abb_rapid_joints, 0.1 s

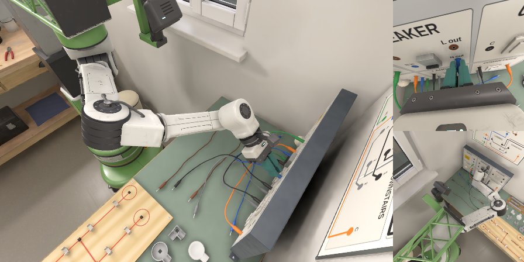R joints 31 104 -113 107 42 -60 -80, 1004 123 1108, 76 -1 -65, 0 -100 0, 10. Torso joints 466. Base. Camera 994 -226 1691, -39 43 -81, 76 65 -2
MoveAbsJ [30.8,104.3,-113.2,106.6,41.5,-59.9,-80.4], vmax, fine, tool0;
g_MoveTo 9.9;
Set_torso [466.4];
Set_base [0.0,0.0,0.0];

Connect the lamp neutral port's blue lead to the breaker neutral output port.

MoveAbsJ [30.9,104.2,-113.3,106.9,40.8,-60.1,-80.0], vmax, fine, tool0;
g_MoveTo 22.9;
Set_base [-0.1,0.0,0.0];
